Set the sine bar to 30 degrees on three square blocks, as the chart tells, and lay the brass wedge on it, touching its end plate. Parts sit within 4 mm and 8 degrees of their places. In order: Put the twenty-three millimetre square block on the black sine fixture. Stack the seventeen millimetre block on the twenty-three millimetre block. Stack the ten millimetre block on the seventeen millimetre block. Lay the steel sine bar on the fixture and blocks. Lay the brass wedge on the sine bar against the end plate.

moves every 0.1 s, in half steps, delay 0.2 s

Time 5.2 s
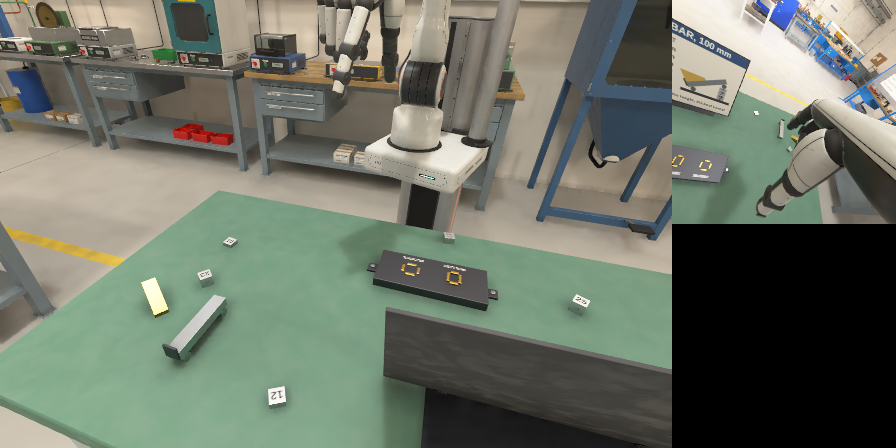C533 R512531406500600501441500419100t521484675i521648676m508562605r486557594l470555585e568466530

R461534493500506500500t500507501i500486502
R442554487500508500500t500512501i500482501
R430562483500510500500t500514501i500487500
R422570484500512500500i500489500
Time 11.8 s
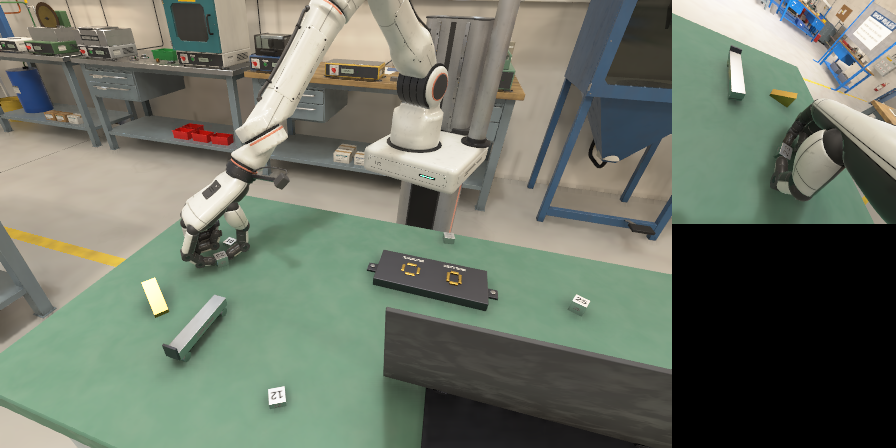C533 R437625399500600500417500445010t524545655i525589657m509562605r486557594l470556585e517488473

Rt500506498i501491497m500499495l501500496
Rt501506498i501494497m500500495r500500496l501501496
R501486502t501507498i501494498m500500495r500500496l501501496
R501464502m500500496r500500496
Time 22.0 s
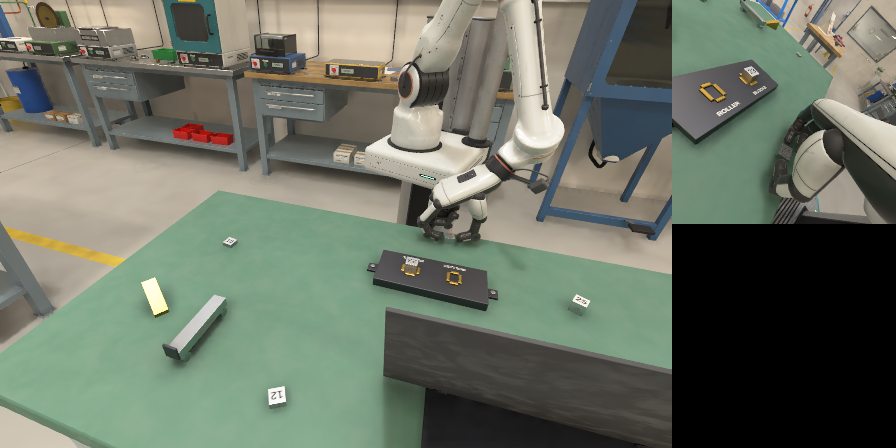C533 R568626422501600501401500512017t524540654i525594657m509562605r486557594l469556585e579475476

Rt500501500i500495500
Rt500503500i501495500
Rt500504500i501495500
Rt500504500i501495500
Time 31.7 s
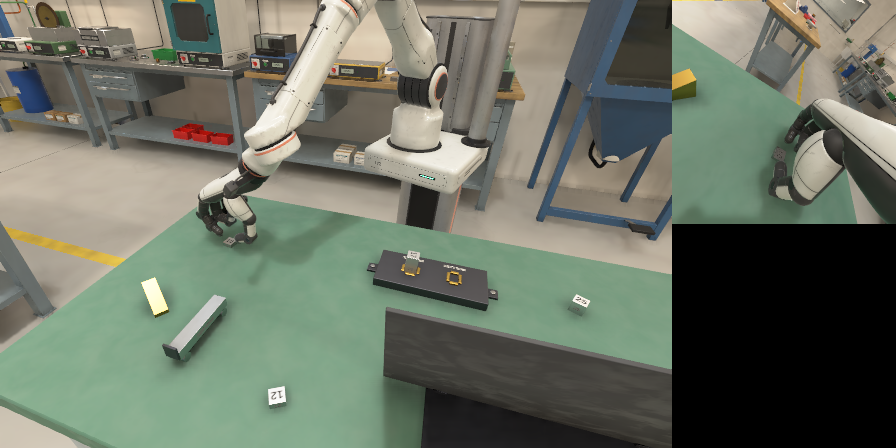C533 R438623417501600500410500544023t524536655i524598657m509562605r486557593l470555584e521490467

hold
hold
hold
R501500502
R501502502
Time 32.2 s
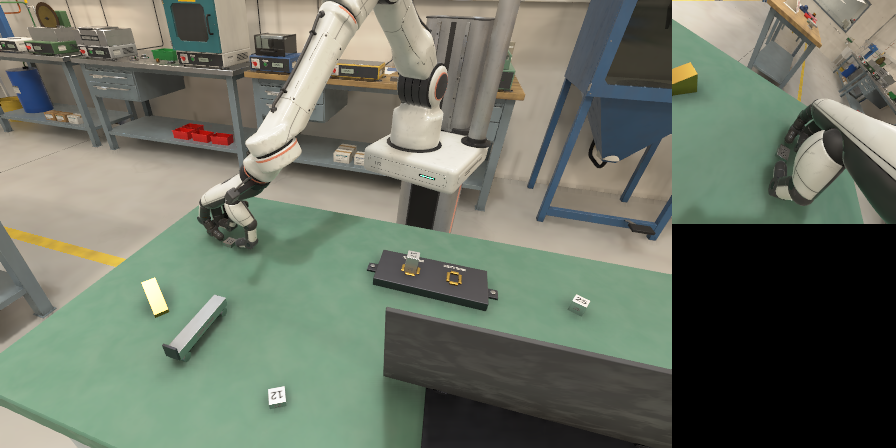C533 R438625417500600500410500544023t524536655i524598657m509562605r486557593l470555584e520492465

R501504502
R501504502
R501498502
hold
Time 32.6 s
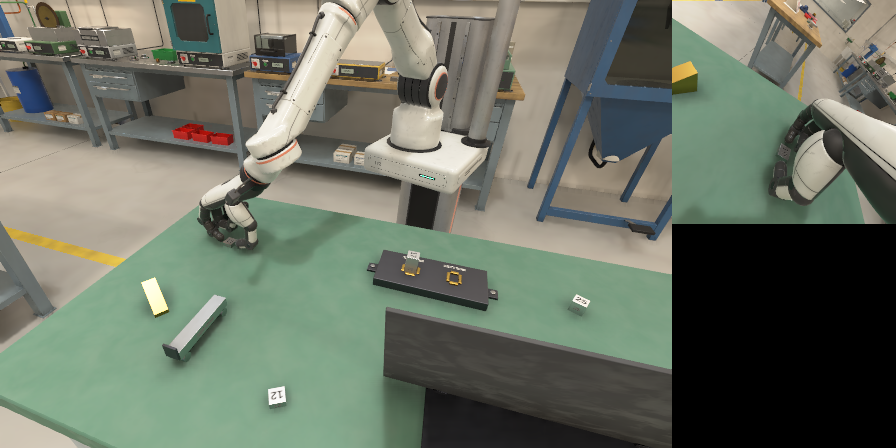C533 R438626417500600500410500544023t524536655i524597656m509562605r486557593l470555584e520492465

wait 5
Rt501506500i501497500
Rt501508500i501495500
Ri501495500
Rt500502500i500495500
Ri500495500
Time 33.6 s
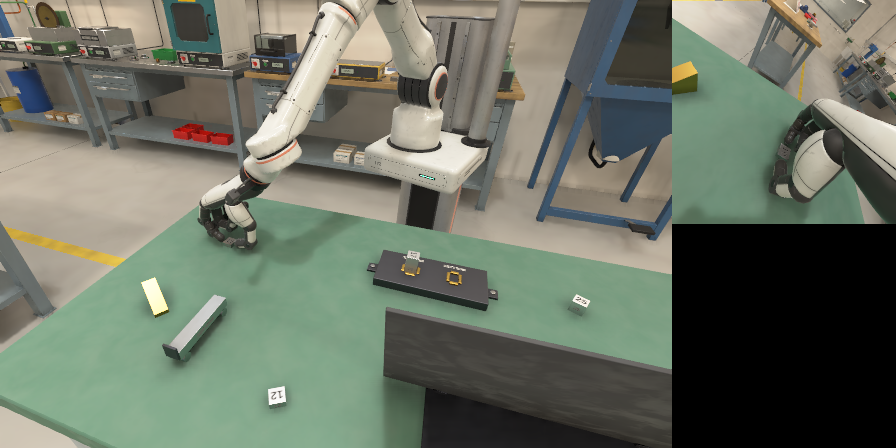C533 R438626417500600500410500544017t525540655i524595657m509562605r486557593l470555584e520492465

Ri500495500
Rt500502500i501495500
Rt500503500i501495500
Rt500504500i501495500
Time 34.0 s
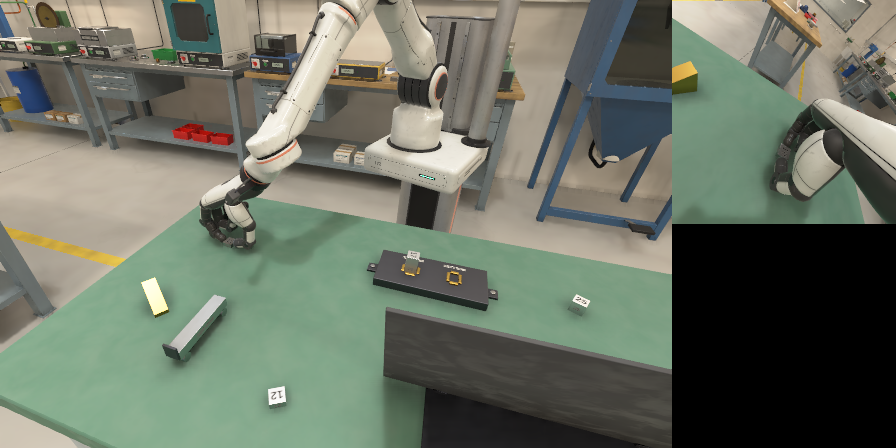C533 R438626417500600500410500544012t525543655i525589657m509562605r486557593l470555584e520492465

Rt500499500i500499500
R501498502t500502498i500497498m500500499r500500499l501500499
Rt501505498i501495497m500499495r500500496l501501496
Rt501507497i501494496
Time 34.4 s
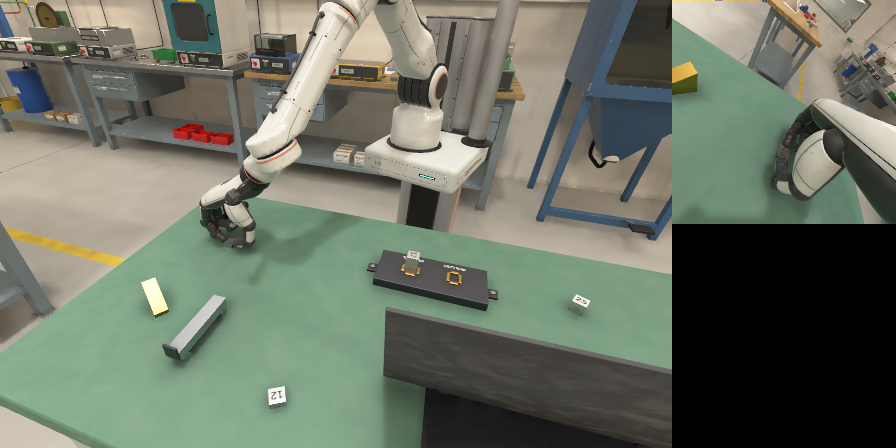C533 R438626417500600500410500544009t524544655i525586657m509562605r486557593l470555584e520492465

Ri501495498m500500495r500500496l501501496
Rt501507498i501494498m500500495r500500496l501501497
Rt500507498r500500496l501501497
Rm500500496r500501496l500501497
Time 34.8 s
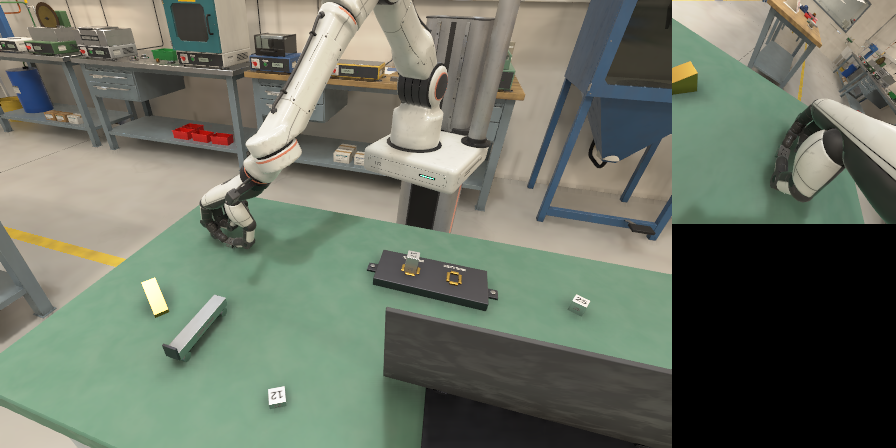C533 R438626417501600500410500544007t525545654i526585656m509561600r486557589l470556580e520492465

R501494502i501493497m500500496r499501496l500501497
R501476502
R503454500m500500496r499501496l500501497
R515440497
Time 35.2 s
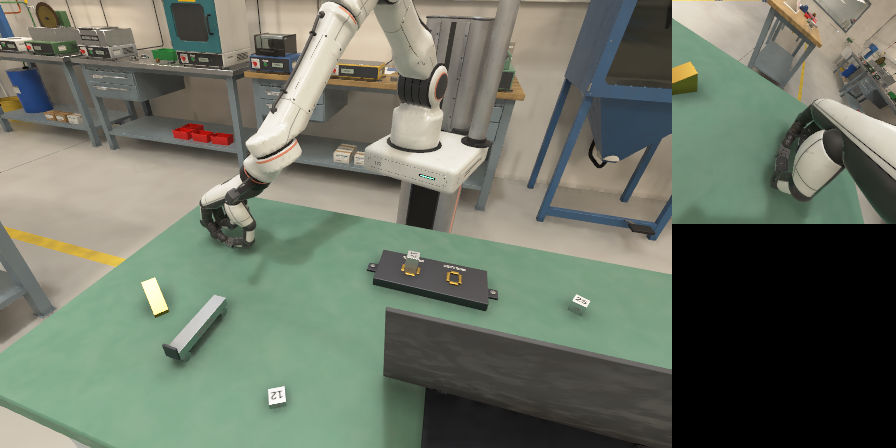C533 R438625417500600500410500544007t524545654i526585657m509562595r486558584l470558576e520492465

R534440493m500501497r500502498l500501497
R563454485500498500500
R590472478500496500500m500502499r500502499
R600482476500496500500
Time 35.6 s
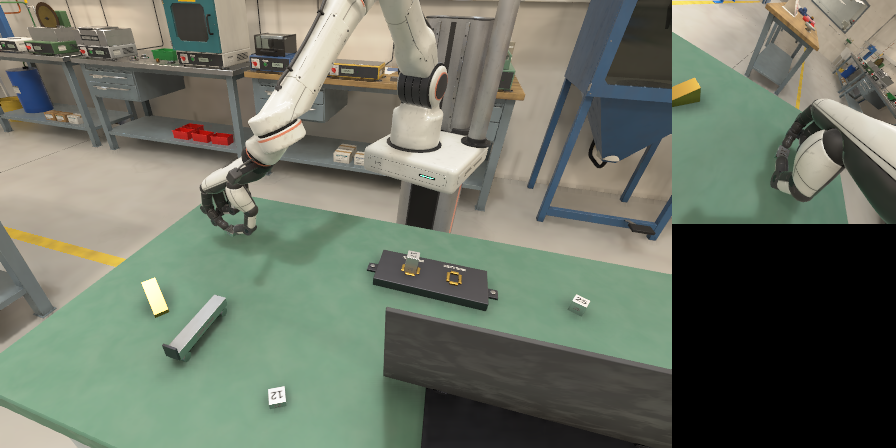C533 R442614416500600500410500544007t524545655i526585657m509562590r486559581l469559573e525486469

R599484474500496500500
R601484473500496497500
R604484474500496497500
R602484475500496497500
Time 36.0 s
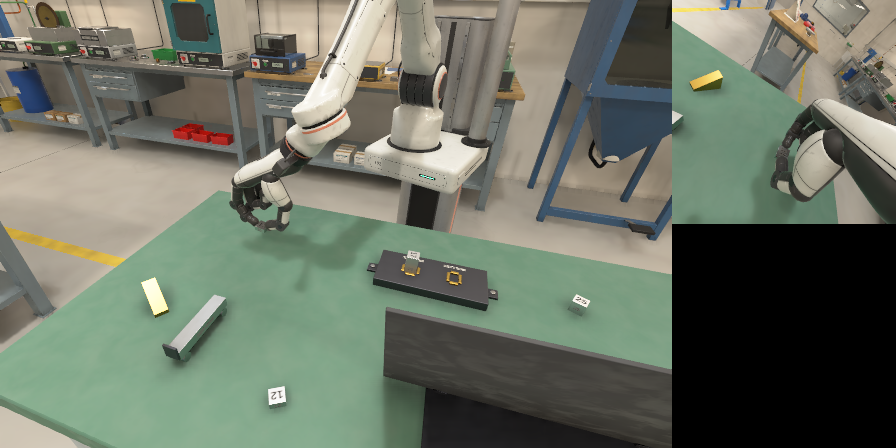C533 R462609410499600500409499541008t524545655i526584657m509564589r486560580l469559572e536480471

R600484476500496497500
R600484476500496497500
R602484475
R604484474499496496500
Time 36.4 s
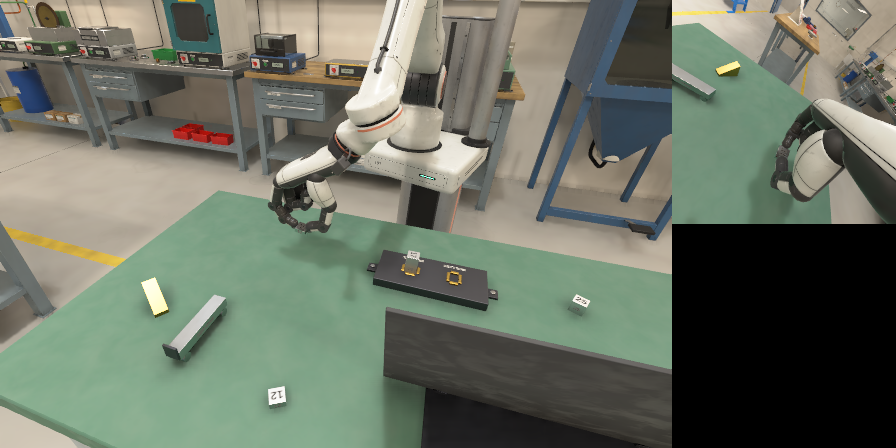C533 R485606404499600500408499539008t524545655i526584657m509564589r486560580l469559572e546477472

R600484476
R600484476500496497500
R602486475500496497500
R602484475500496497500
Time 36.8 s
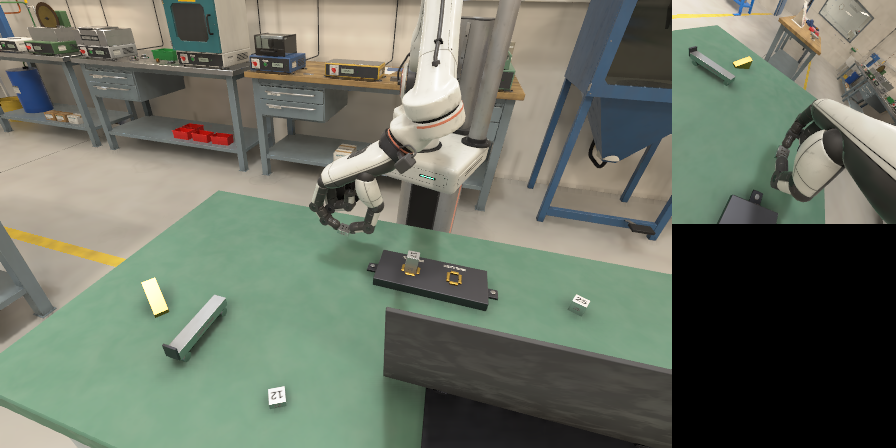C533 R507602398499600500407499536008t524545655i526584657m509564589r486560580l469559572e554475472

R598488475499496498500
R587506478498496497500
R573526483499496496500
R543538492
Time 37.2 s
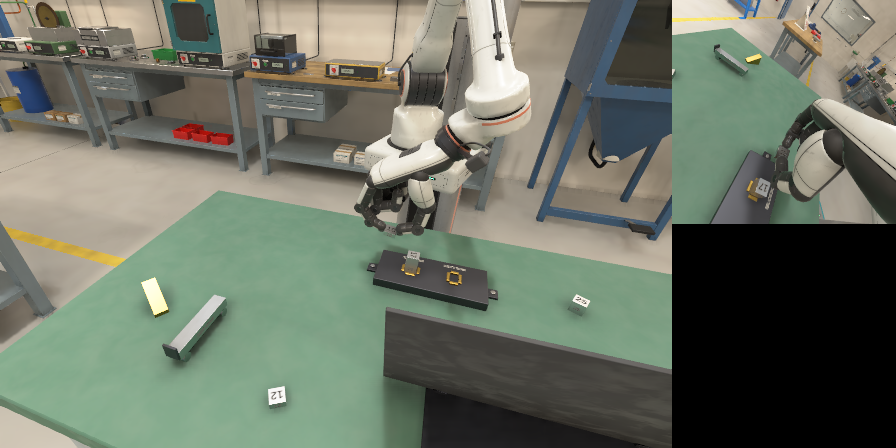C533 R529599392498600500406498534008t524545655i526584657m509564589r486560580l469559572e562476471

R515540497
R500524500
hold
R500498503
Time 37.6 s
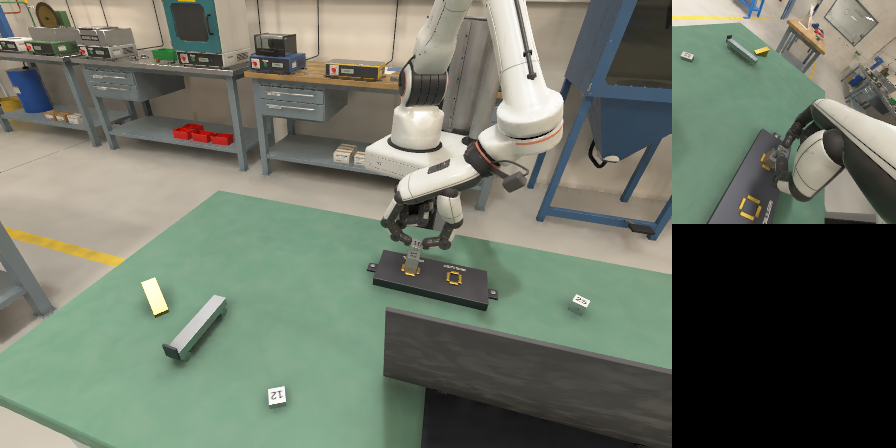C533 R539607389499600500405499532008t524545655i526584657m509564589r486560580l469559572e566479465

hold
hold
hold
R498500504497498500500
R496502508492498499500
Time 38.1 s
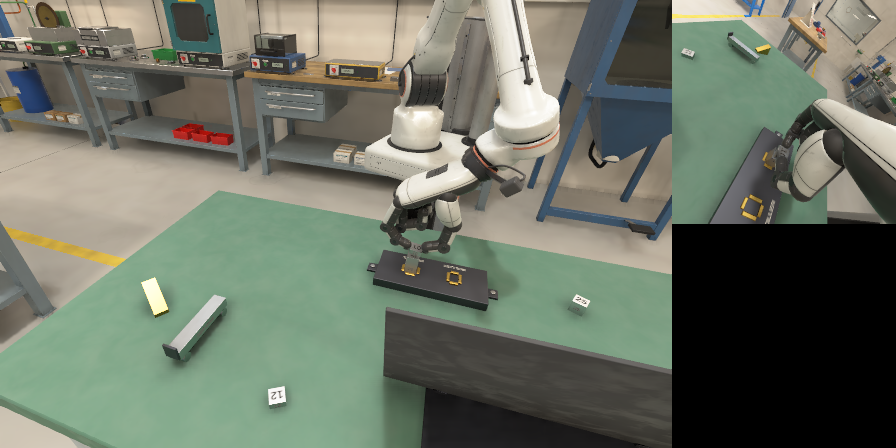C533 R539608389500600499405500532008t524545655i526584657m509564589r486560580l469559572e566479465

R494504512487498499500
R494504509490498500500
R498506504
R500506503t502507497i501494498r499501499
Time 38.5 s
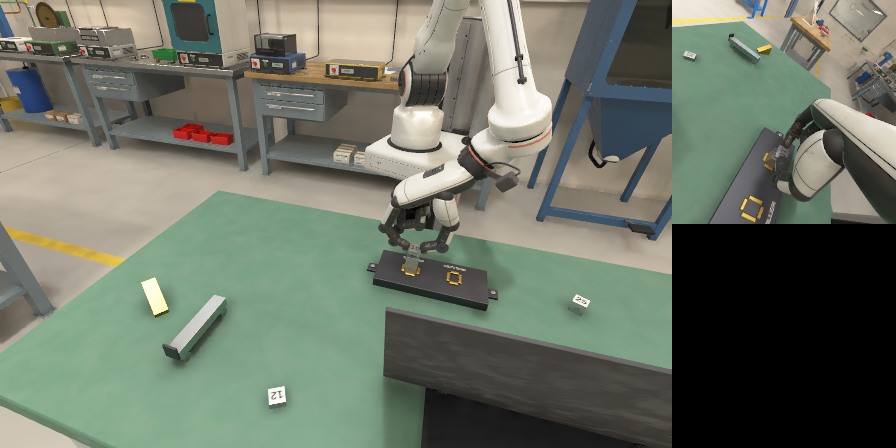C533 R538609390501600494405502531008t524545655i526584657m509564589r486560580l469559572e565477468

R500506503
R500506503
R500498503
hold
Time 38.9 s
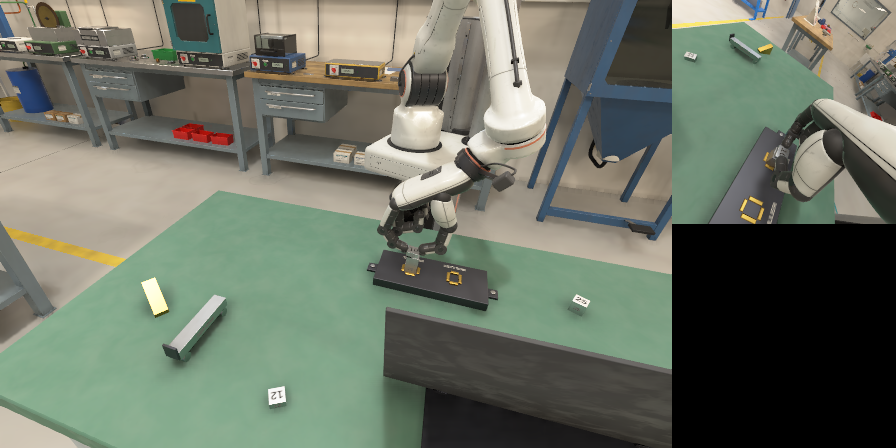C533 R538610390501600492405503530008t525545654i526585657m509564589r485561579l469559572e565477468

hold
hold
hold
hold
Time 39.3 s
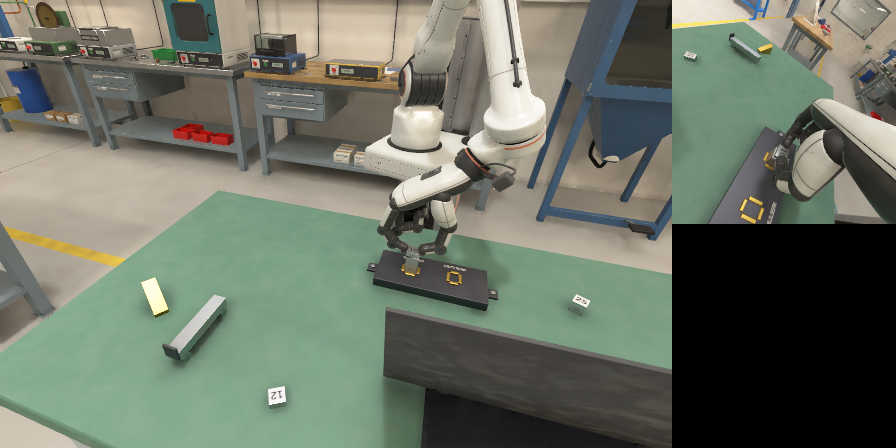C533 R538610390501600492405503530008t526545654i526585657m509564589r485561579l469559572e565477468

R498498501t500505498i500496498
Rt500501499i500499499
Rt500499500i500501500
Rt500498500i500502500
Rt500498500i500502500
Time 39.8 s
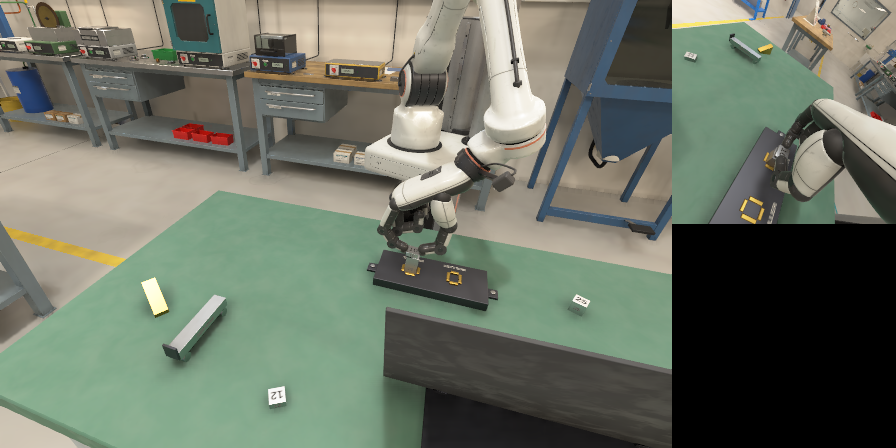C533 R538610390501600492405503530008t525545654i525585657m509564589r485561579l469559572e565477468

Rt500497500i500503500
Rt499494500i499507500m500499506r500498505l501498505
Rt499496501m500498510l500498505
Rt499498500m500497511r500498510l501497508
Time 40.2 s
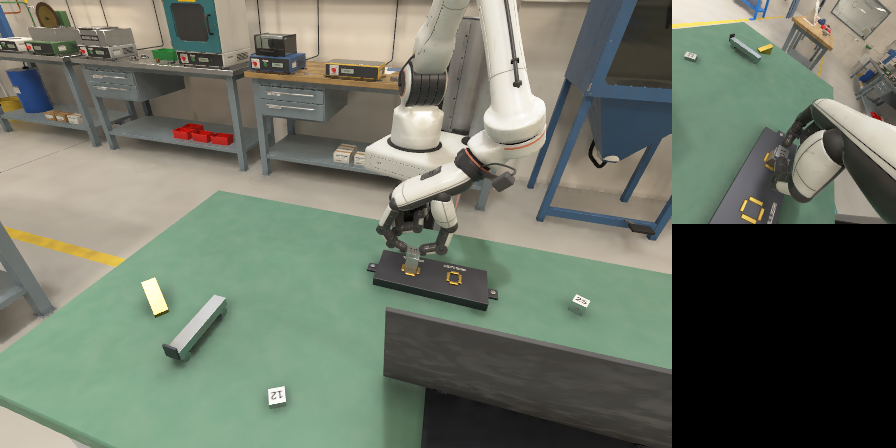C533 R538610390501600492405503530011t525543654i525587657m509564589r485561579l469559572e565477468

Rm500500508r500498507l500499505
Rm500500506r500500505l500500504
Rr500500503l501500502
R500494503t500498500i500502499r500500503l501500502
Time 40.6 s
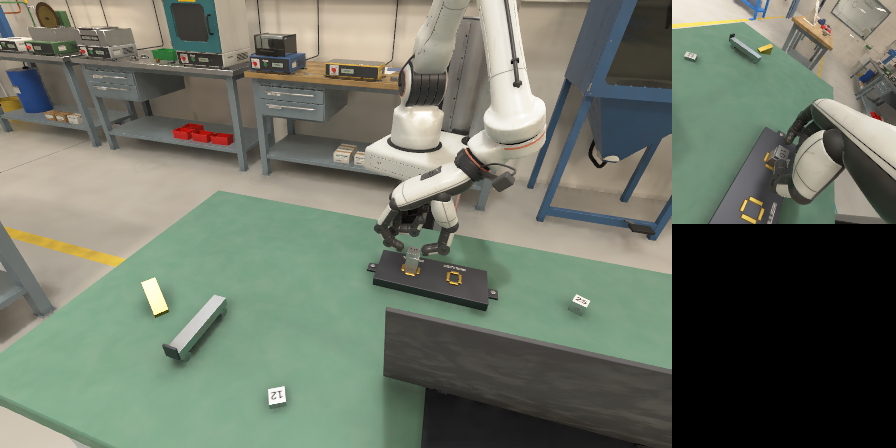C533 R538610390501600492405503530017t524539654i524593657m509561601r485558589l469556580e565477468

R500480503t499493500i499507499l501500502
R501466504m499501501r500499502l501500502
R499456506
R500454507l501499501
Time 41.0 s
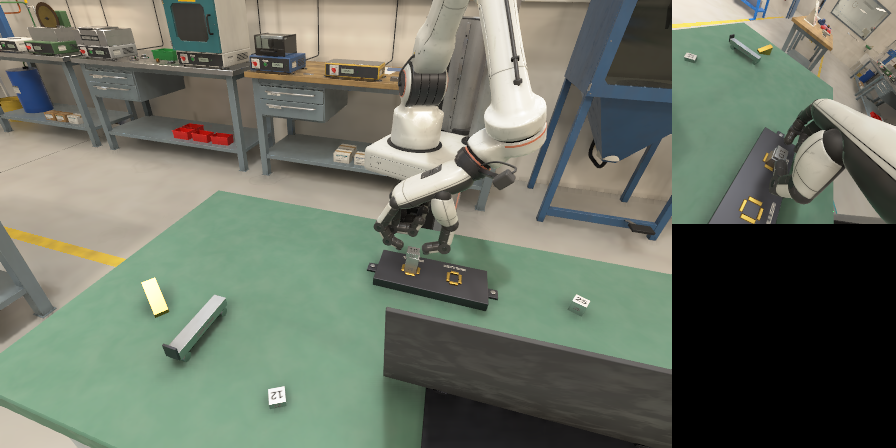C533 R538608390501600492405503530020t524537654i524596656m509561605r486558593l469556583e565477469

R501450512l500499501
R504454517
R504462519
R503472515
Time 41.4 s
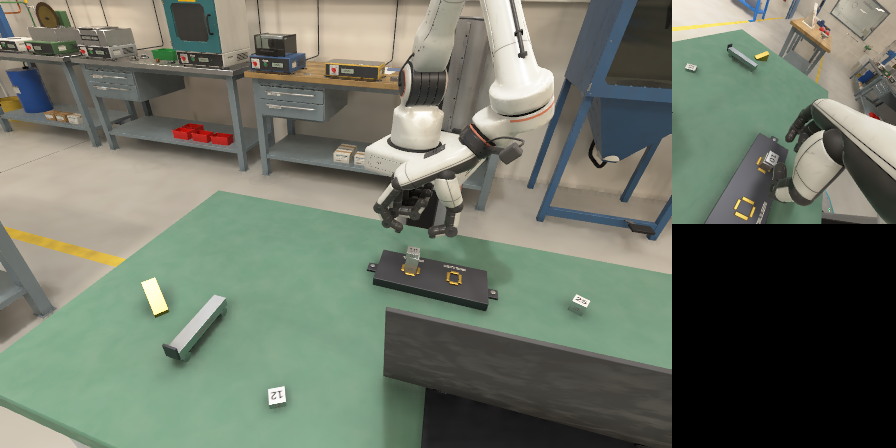C533 R538598391501600492405503530028t523532654i523600656m508562606r486557594l470556584e565473475

R501486509
hold
hold
hold
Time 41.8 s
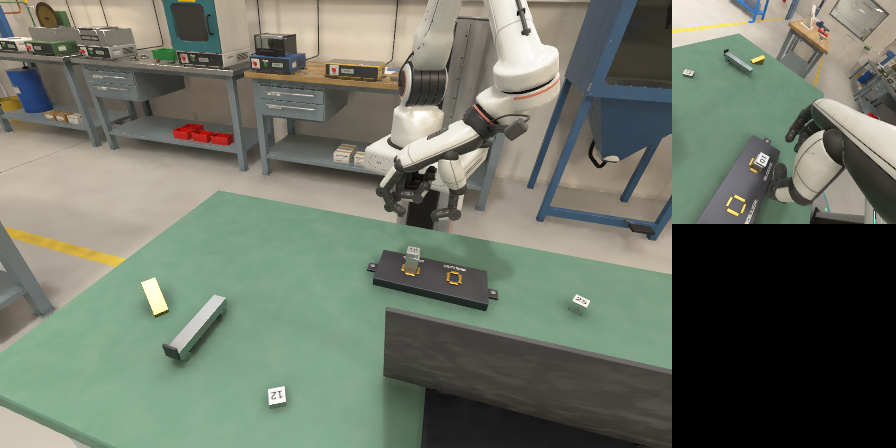C533 R539592394501600492405503530028t523532654i523600656m508562606r486557594l469555584e565471480

hold
R498498504
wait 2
R500500503
Rt500500503i500502504m500500502
Rt501491513i500513515m499501519
